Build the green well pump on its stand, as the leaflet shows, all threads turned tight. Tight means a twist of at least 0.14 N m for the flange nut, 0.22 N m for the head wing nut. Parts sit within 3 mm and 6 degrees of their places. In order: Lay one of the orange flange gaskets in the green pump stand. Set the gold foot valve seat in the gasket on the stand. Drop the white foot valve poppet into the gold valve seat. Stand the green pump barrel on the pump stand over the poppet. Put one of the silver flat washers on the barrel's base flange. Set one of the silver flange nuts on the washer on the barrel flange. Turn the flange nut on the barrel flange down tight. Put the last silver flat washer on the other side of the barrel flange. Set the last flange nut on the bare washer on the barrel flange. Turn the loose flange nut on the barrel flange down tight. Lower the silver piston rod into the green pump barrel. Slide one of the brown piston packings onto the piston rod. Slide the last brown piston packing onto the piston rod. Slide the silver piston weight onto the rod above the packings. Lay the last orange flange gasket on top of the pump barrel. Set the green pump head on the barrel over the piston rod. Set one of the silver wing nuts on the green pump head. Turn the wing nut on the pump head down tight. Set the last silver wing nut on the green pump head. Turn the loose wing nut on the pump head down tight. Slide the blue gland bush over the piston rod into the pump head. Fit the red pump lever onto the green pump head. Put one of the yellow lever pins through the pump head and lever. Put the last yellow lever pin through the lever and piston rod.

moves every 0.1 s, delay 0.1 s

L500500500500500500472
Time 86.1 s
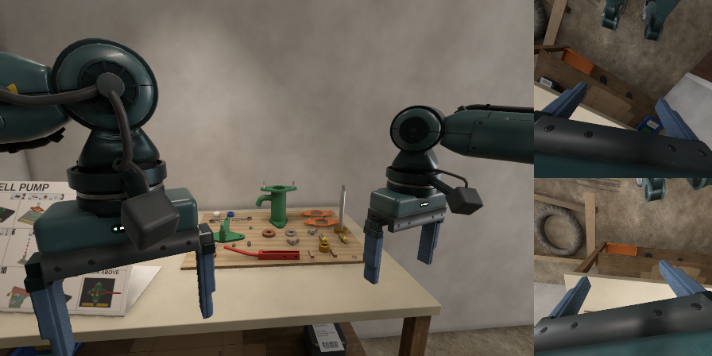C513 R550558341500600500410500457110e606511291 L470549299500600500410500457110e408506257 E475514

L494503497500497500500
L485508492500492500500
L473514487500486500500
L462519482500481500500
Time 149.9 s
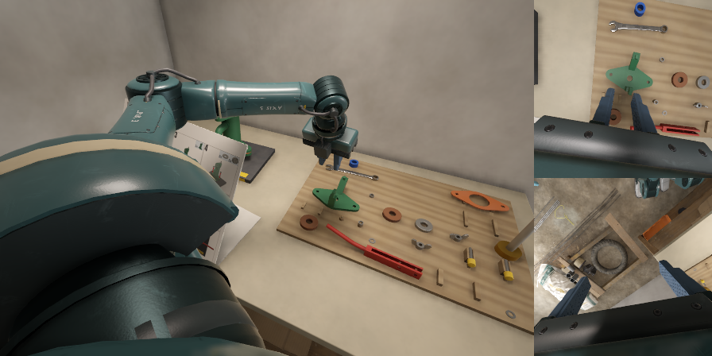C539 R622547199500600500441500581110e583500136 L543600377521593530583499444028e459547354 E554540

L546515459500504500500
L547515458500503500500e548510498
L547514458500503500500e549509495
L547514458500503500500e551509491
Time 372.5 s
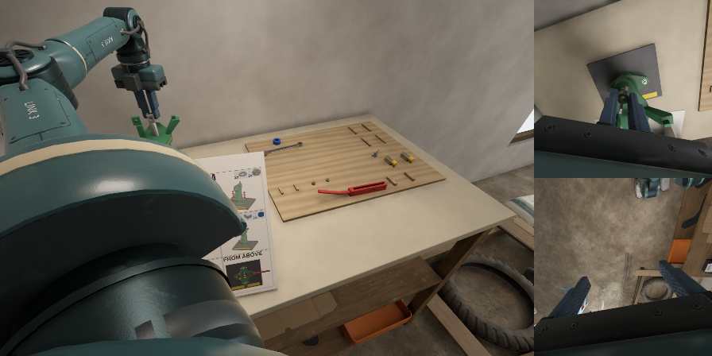C539 R622547199500600500441500581110e583500136 L420581410501600500599499485017e418532335 E554540

L500504500
L500503500
L500503500
L500503500
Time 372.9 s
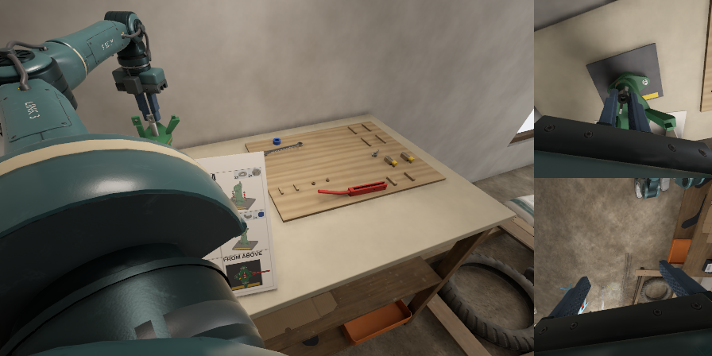C539 R622547199500600500441500581110e583500136 L421582410501600500599499485017e418532335 E554540

L500504500
L500506499
L500506499
L500504500
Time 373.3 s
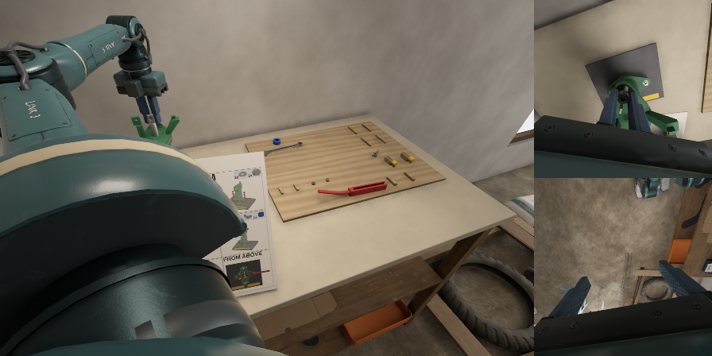C539 R622547199500600500441500581110e583500136 L421585410501600500599499485017e418532334 E554540

L500502500
hold
L500500500
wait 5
L500500500500500500510
L500500500500500500509
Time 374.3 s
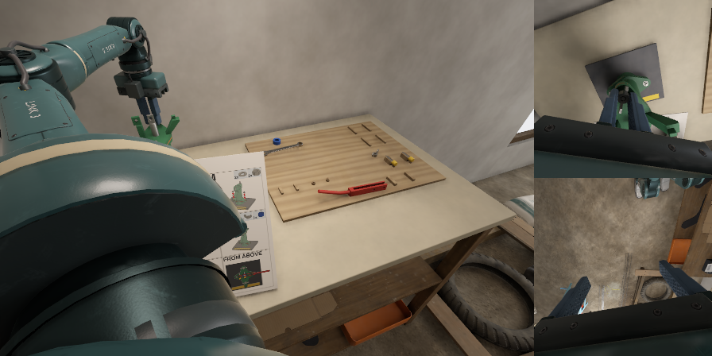C539 R622547199500600500441500581110e583500136 L421585410501600500599499485017e418532335 E554540

hold
hold
L500500500500500500510
L499499500
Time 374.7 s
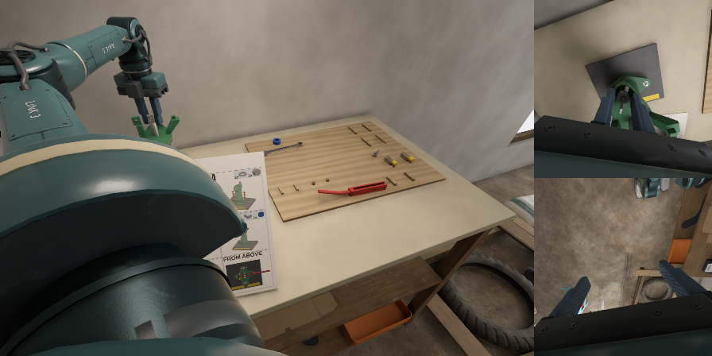C539 R622547199500600500441500581110e583500136 L421585410501600500599499485028e418532335 E554540

L496497501500500501518
L495495501
L495495500500500500500
L496497495
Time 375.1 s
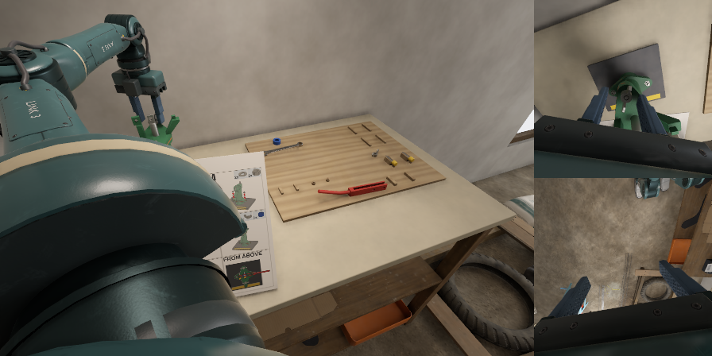C539 R622547199500600500441500581110e583500136 L419583410500600500599500485046e418532335 E554540

L497498488
L499500489
L500500495
hold
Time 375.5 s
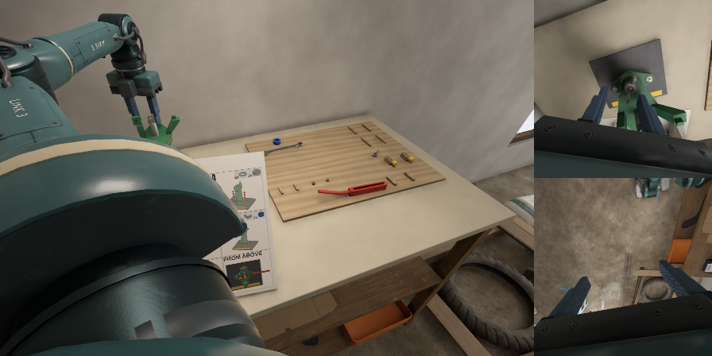C539 R622547199500600500441500581110e583500136 L418583407500600500599500485046e415530331 E554540

hold
L494500496
L486500493
L477500497
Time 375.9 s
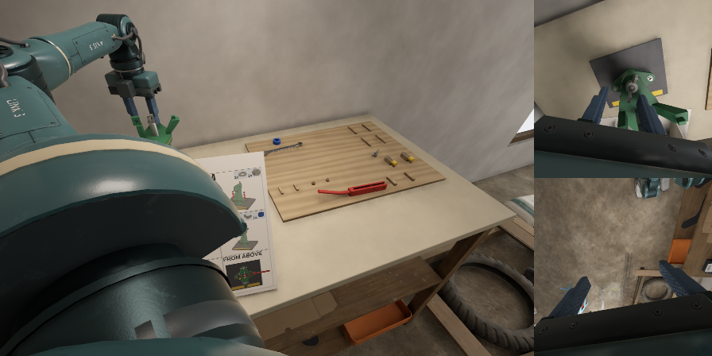C539 R622547199500600500441500581110e583500136 L416583405500600500599500485046e413529330 E554540

L474500506
L482499513
L493499517
L500500518
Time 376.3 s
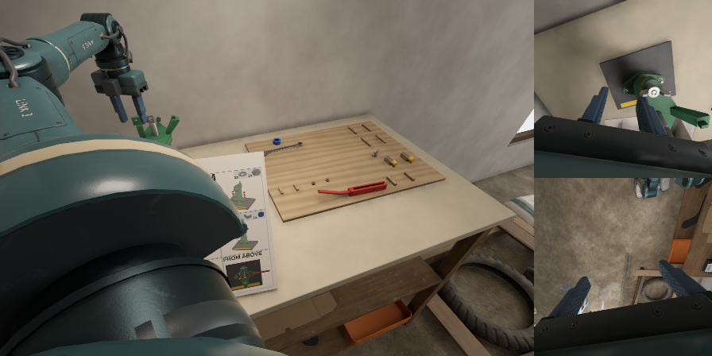C539 R622547199500600500441500581110e583500136 L409582409501600500599499485046e418532335 E554540

L500498520502500501500
L502500519501500501500
L509503514500499500500
L516504510
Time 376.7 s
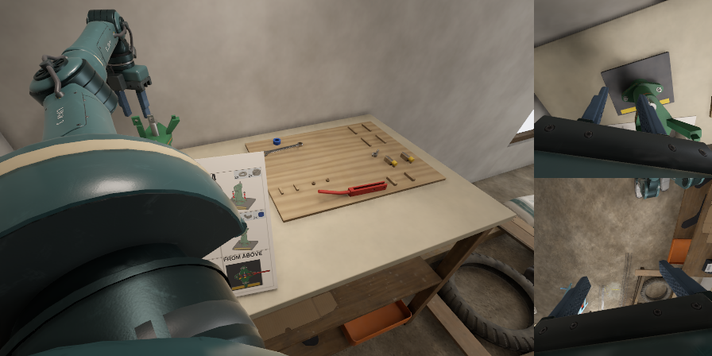C539 R622547199500600500441500581110e583500135 L410583416501600501599499485046e431538344 E554540

L515500506
L516498501
L516499497
L516499494
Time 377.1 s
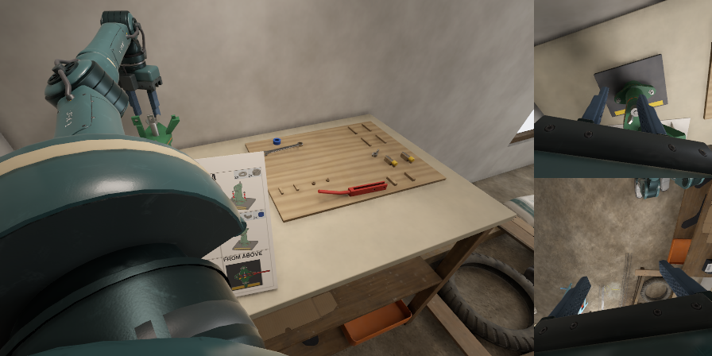C539 R623547199501600500441500581110e583500136 L416583417500600501599500485046e428538343 E554540

L510498484e470483478
L502499470
L492502465499500499500
L486501474
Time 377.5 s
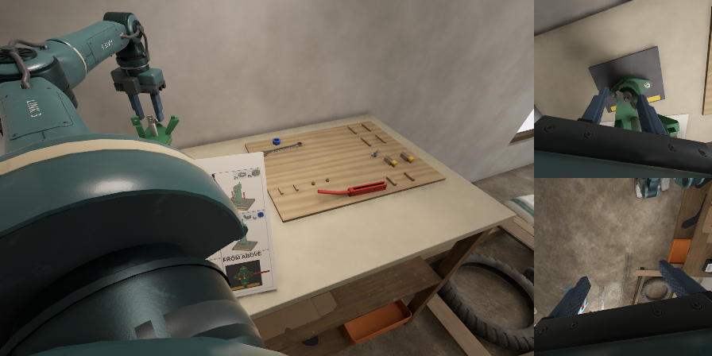C539 R623547199500600500441500581110e583500136 L418583407500600501599500485046e415529332 E554540

L480500492
L474500504
L478499512
L489499515
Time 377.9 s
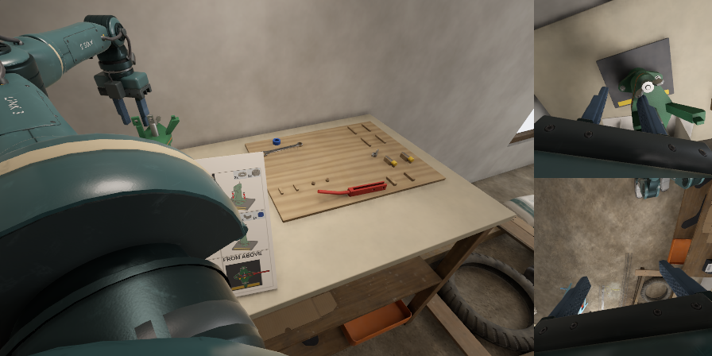C539 R622547199500600500441500581110e583500136 L409583407501600500599499485047e415529332 E554540

L499500517
L501499519501500501500
L500499520
L505502515500500500500
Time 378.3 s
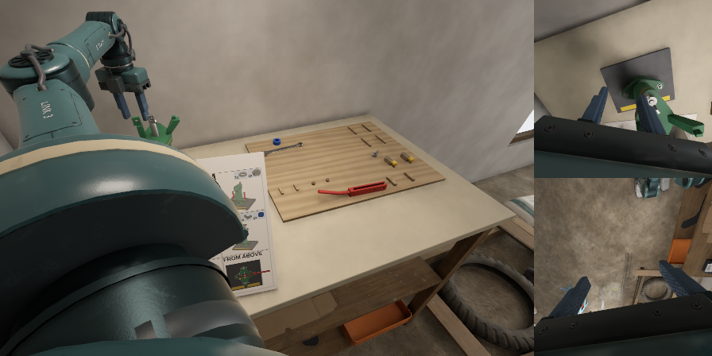C539 R622547199500600500441500581110e583500136 L408582414500600501599500485046e426536341 E554540

L513505511
L515501509
L515499504
L515498499
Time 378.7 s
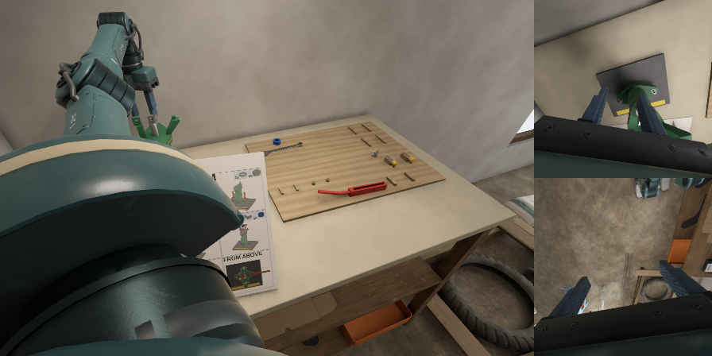C539 R622547199500600500441500581110e583500136 L414583417501600500599499485046e432539345 E554540

L516499496
L514498492e477488485
L507498480e467479474
L499500467e460473465
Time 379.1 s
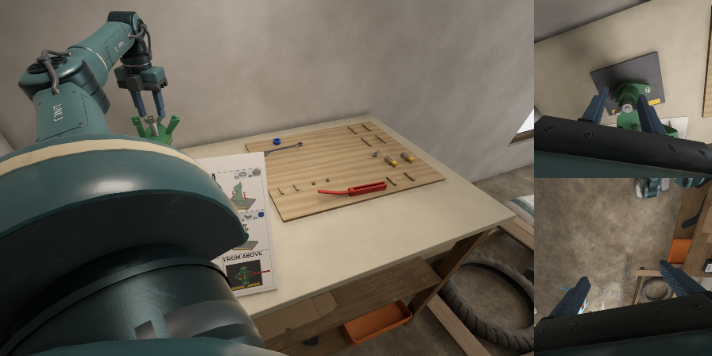C540 R622547199500600500441500581110e583500135 L419583414499600501599501484046e422533338 E554540

L491501468
L485500480
L478500496
L474500506
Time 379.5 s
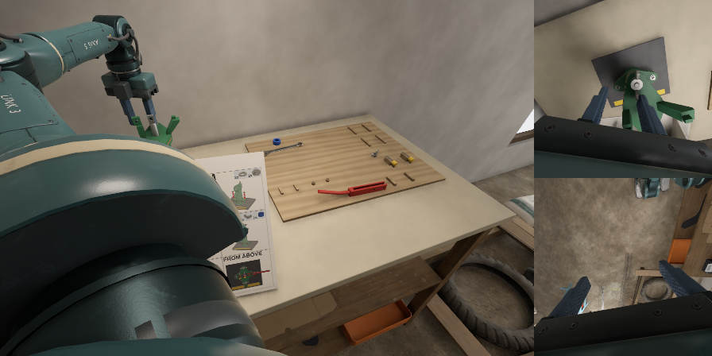C539 R622547199500600500441500581110e583500136 L414583405501600500599500485047e413527329 E554540

L480499513
L492499516
L500500517
L501499520501500501500
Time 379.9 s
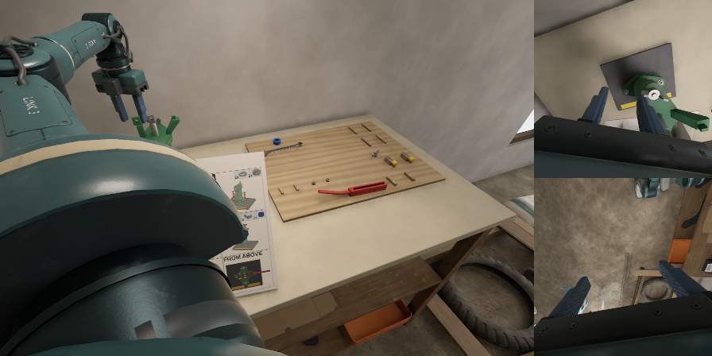C539 R622547199500600500441500581110e583500136 L409583411501600500599499484047e420532336 E554540

L501499519
L506503514500499499500
Re500500500 L513503511499499499500e530506518
L515500508e515502509
